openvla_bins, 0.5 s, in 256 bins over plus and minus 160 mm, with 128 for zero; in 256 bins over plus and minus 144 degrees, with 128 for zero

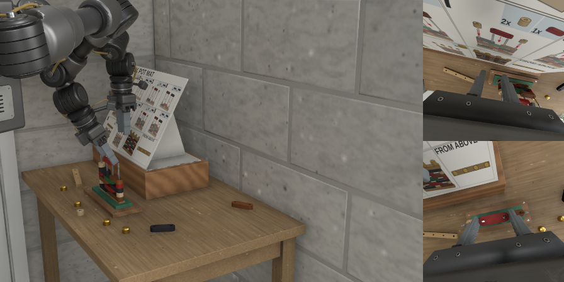R -299 47 1541, 41 78 47, 53 22 -82, 64. L -278 -36 1680, 1 96 27, 53 22 -82, 34. Camera 589, -1 -96 -26

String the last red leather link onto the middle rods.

128 149 133 128 128 128 175 128 128 128 128 128 128 79
